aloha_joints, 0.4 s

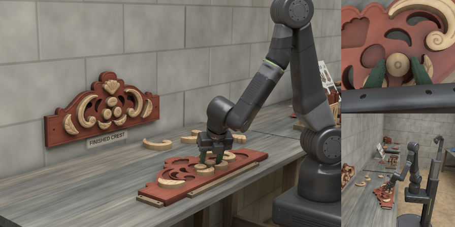R joints -50 25 122 -43 40 123, 387 162 37, 35 -27 -90, -61 -79 0, 46. Torso joints 373. Base. Camera -462 1423 533, 62 -76 -21, -78 -63 1
[-0.871, 0.442, 2.128, -0.758, 0.698, 2.151, 0.42, 0.373, 0.000, 0.000, 0.000]

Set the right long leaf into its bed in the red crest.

[-0.899, 0.398, 2.113, -0.705, 0.751, 2.111, 0.42, 0.373, 0.000, 0.000, 0.000]
